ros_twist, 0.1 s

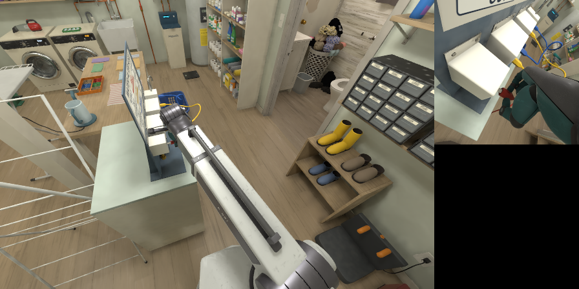R 557 362 1090, -19 -6 -98, 93 31 -20, 0, tips 16 36 105, 19 59 102, 7 32 70, -7 28 63, -17 31 56. Base. Head 0 49. Camera 33 171 1682, 66 0 -75, 0 -100 0

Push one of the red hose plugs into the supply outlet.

twist: {linear: {x: 0.017, y: -0.049, z: -0.003}, angular: {x: 0.00, y: 0.00, z: 0.00}}
gripper: {position: 0.000}
thumb: {thumb_x: 0.000, thumb_y: 0.000, thumb_z: 0.000}
index: {index_x: 0.000, index_y: 0.000, index_z: 0.000}
middle: {middle_x: 0.000, middle_y: 0.000, middle_z: 0.000}
ring: {ring_x: 0.000, ring_y: 0.000, ring_z: 0.000}
little: {little_x: 0.000, little_y: 0.000, little_z: 0.000}
cmd_vel: {linear: {x: -0.001, y: 0.002}, angular: {z: 0.01}}
head: {pan: 0.00, tilt: 0.00}
